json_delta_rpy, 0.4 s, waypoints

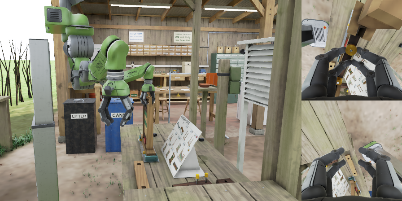R 140 -677 1137, 1 1 -100, -85 53 -1, 34, tips 19 -25 147, 18 25 147, -18 24 146, -18 -25 147. L 577 93 1029, 0 0 -100, 100 7 0, 21, tips 19 17 147, 18 -20 146, -18 -6 146, -18 5 146. Base. Camera -75 -1495 1364, 38 91 -18, 92 -39 1

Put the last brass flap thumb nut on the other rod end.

{"right": {"position": {"x": -0.3, "y": 0.3, "z": 0.3}, "index": {"index_x": 0.0, "index_y": 0.5, "index_z": -0.2}, "middle": {"middle_x": 0.0, "middle_y": 0.3, "middle_z": 0.0}, "ring": {"ring_x": 0.0, "ring_y": 0.5, "ring_z": 0.0}}, "left": {"position": {"x": -12.7, "y": 4.6, "z": -0.9}, "rotation": {"roll": 0.0, "pitch": 0.1, "yaw": -44.4}, "grip": 0.05, "thumb": {"thumb_x": -0.3, "thumb_y": -15.3, "thumb_z": -6.2}, "index": {"index_x": -1.0, "index_y": 22.0, "index_z": -9.0}, "middle": {"middle_x": 0.0, "middle_y": 20.0, "middle_z": -11.0}, "ring": {"ring_x": 0.0, "ring_y": -20.1, "ring_z": -11.0}}}
